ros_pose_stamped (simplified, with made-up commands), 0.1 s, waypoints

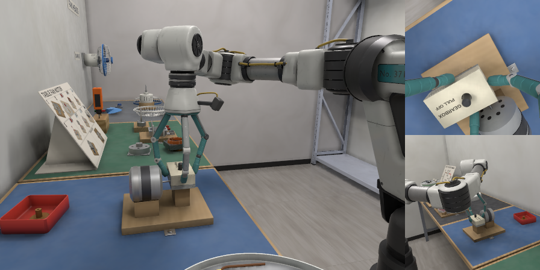R 456 -204 99, 2 1 -100, 83 56 2, 59, tips 0 -37 199, 27 17 198, -32 22 199. Camera 505 446 357, -14 -96 -24, -99 15 0
pose: {position: {x: 0.4565, y: -0.2039, z: 0.0991}, orientation: {x: 0.472, y: 0.882, z: 0.007, w: 0.007}}
gripper: {position: 0.0593}
thumb: {thumb_x: 0.0000, thumb_y: -0.0373, thumb_z: 0.1986}
index: {index_x: 0.0271, index_y: 0.0166, index_z: 0.1980}
middle: {middle_x: -0.0321, middle_y: 0.0223, middle_z: 0.1995}

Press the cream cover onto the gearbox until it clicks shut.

pose: {position: {x: 0.4500, y: -0.2044, z: 0.1544}, orientation: {x: 0.470, y: 0.880, z: 0.033, w: 0.064}}
gripper: {position: 0.0787}
thumb: {thumb_x: 0.0000, thumb_y: -0.0455, thumb_z: 0.1989}
index: {index_x: 0.0391, index_y: 0.0225, index_z: 0.1992}
middle: {middle_x: -0.0394, middle_y: 0.0227, middle_z: 0.1995}
